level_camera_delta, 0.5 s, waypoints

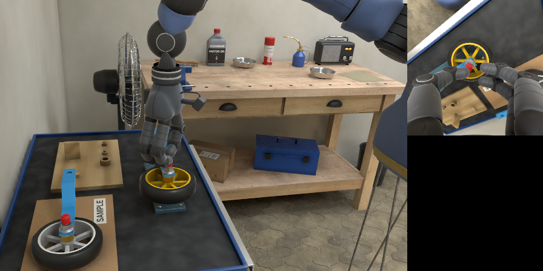R -63 410 803, 0 100 1, -37 1 -93, 19, tips 0 -23 165, 15 18 160, -15 18 160. Camera 531, 2 40 92, 100 -5 0

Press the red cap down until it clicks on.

R505477509499500500498t500502495i500500500m500500500
